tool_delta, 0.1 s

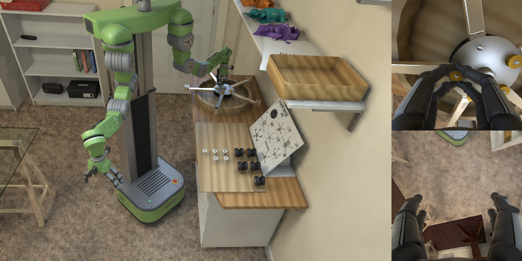R -342 1002 786, 0 100 0, 98 0 -20, 126, tips 18 -74 147, 18 74 147, -18 74 147, -18 -74 147. L 273 1105 1852, 0 100 0, 38 0 -92, 0, tips 19 3 145, 18 -5 146, -18 -2 145, -18 4 145. Base. Camera 1978, 5 65 76, 100 -7 0

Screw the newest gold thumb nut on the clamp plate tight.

R500500500500500500500 L501500496500500491502t499509502i500494501m500491502r500507501 B500500500
